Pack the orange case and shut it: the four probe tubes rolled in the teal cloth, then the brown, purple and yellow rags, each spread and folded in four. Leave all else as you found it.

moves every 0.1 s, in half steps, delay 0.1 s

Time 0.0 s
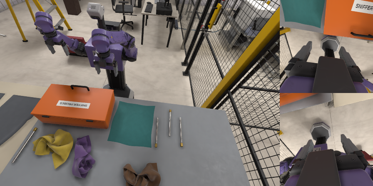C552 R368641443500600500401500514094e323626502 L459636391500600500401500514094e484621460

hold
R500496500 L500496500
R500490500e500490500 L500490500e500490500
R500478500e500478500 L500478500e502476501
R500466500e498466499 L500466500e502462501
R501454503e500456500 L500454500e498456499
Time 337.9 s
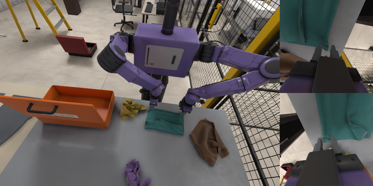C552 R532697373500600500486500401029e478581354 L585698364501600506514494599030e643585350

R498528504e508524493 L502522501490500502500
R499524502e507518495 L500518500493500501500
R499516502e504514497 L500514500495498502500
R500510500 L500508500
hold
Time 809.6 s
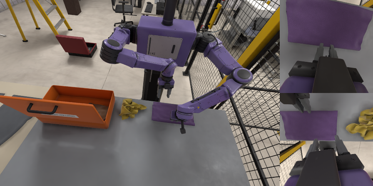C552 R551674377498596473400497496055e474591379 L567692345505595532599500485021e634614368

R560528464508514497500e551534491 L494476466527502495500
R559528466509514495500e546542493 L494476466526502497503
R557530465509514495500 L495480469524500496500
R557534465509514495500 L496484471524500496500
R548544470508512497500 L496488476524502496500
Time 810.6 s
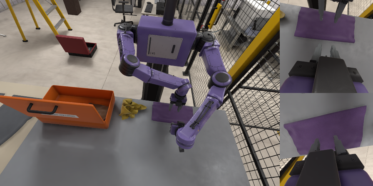C552 R569694365497599485401499513048e492608378 L565686334511575565599500483031e608616363

R500536496501502498500 L500496491
R503522499 L500498496507500499500
R502512501
hold
hold
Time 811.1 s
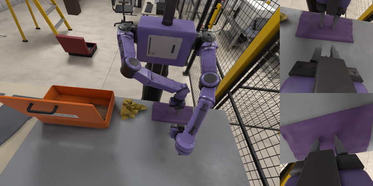C552 R570700364498599486401500514048e494612379 L565685332512570570598500483031e596619364

hold
hold
R500502500
R501504498
R499506497
R499508497
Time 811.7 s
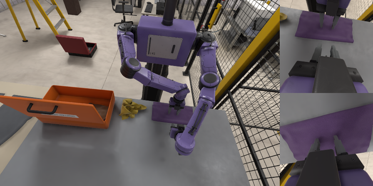C552 R570701364498599486401500514048e494612379 L565685332512570570598500482031e596619364

R498508499
R500508500
R500506500
R500508500500500500490
hold
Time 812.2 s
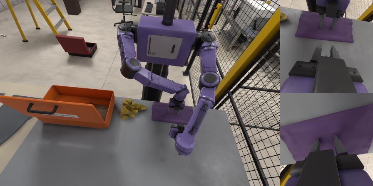C552 R569702364498599486401500514044e494613379 L565685332512570570598500482031e596619364

hold
R501506498
R501506498500500500490
hold
R498506499500500500490
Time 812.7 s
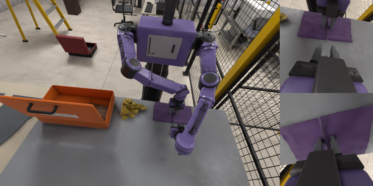C552 R570702364498599486401500514029e495613379 L565685332512570570598500482031e596619364

hold
R498506499500500500490
hold
R500506500500500500495
R500506500500500500495
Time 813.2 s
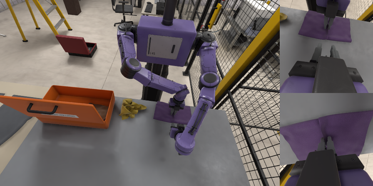C552 R570702364498599486401500514006e495613379 L565685332512570570598500482031e596619364

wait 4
R500502500
R500498500
R499488497
R499476497500502500490 L498500499
R499462497
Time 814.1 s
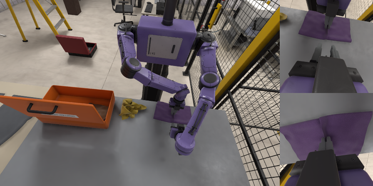C552 R570700363498599486401500514004e494611379 L565685332512570570598500482031e596619364

R499452497503500499500e491476496
R499448497e487476496
R499446497504500500500e488474497
R499446497504500500500e490474497
R500446496506500501500e492474498
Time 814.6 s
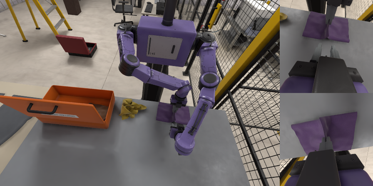C552 R569689363499599488401500514003e492605378 L565685332512570570598500482031e596619364

R497446496506498501500e490478497
R497446496507498499500
R497446496507498499500
R495446497507498499500
R495446497507498499500
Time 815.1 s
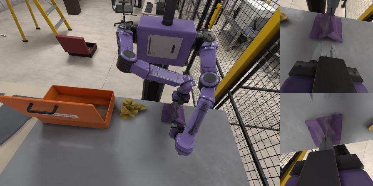C552 R569678362499600492401500513003e489601378 L565685332512570570598500483031e596619364

R494446499507496499500e487480500
R494446499506496501500e488482501
R494448499506496501500
R492454498506498501500
R494462499504498500500
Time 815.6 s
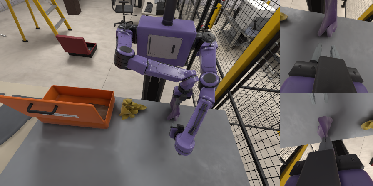C552 R568665362500600498401500510003e486594378 L565685332512570570598500482031e596619364

R496474500
R498482499503498499500
hold
R498496499502500501500
hold
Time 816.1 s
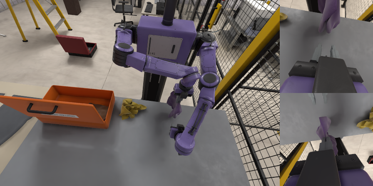C552 R567660361501600500400501509003e485592378 L565685332512570570598500482031e596619364

hold
hold
hold
hold
hold
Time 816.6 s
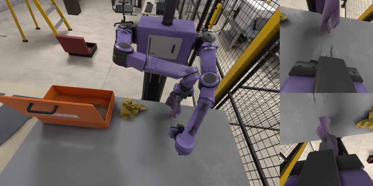C552 R567660361500600500400500509003e485592378 L565685332512570570598500482031e596619364

hold
hold
hold
hold
hold
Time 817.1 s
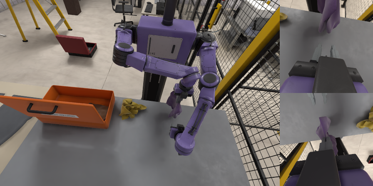C552 R567660361500600500400500509003e485592378 L565685332512570570598500482031e596619364

hold
L504500500500498500500
L508498497500494500500
L515496496500488500500
R502500501 L521494493500482500503
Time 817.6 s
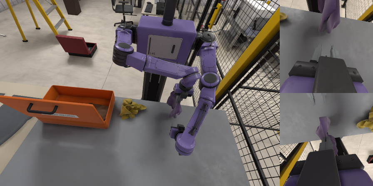C552 R567660361500600500400500509003e485592378 L566685332511570570599500485031e598619363

L531492491500476500500
L537490487500468500500
R500500500 L543490485500464500500
L544490483500464500500
L544490483500464500500
